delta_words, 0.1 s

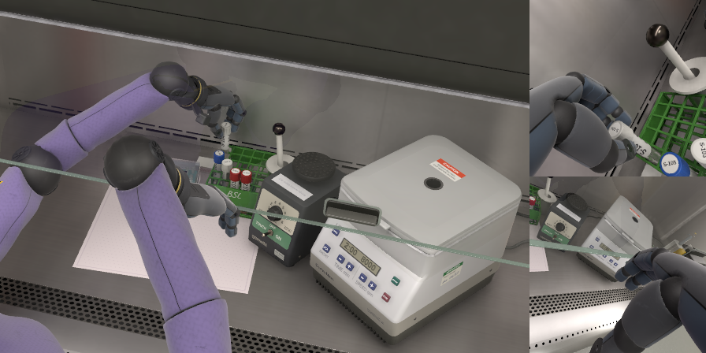R -45 849 907, 0 100 0, 85 0 53, 83, tips 17 -11 104, 26 92 107, 7 92 107. L -16 1041 1434, 13 98 13, -71 19 -68, 13, tips 17 -24 105, 26 -53 106, 7 -53 106. Camera 1180, 4 63 78, 100 -6 0

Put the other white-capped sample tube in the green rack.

R right 0 tipaway 0 L down 6 near 1 close 13t501491498i500506498m500503499
